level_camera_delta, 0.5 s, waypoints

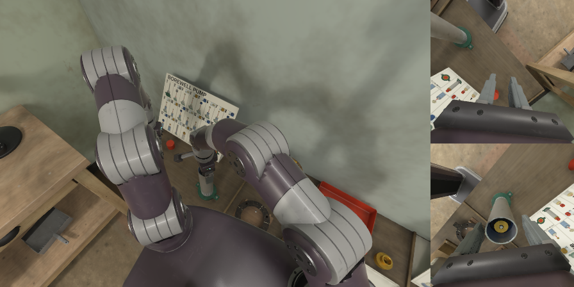R -39 711 348, 0 100 1, -37 -1 93, 83. L -247 686 439, 1 99 -16, -100 1 -2, 29. Base. Head 24 56. Camera 934, 0 83 56, 100 0 0

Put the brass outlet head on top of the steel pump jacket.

R522460490500495499500 L500500500 B500500500
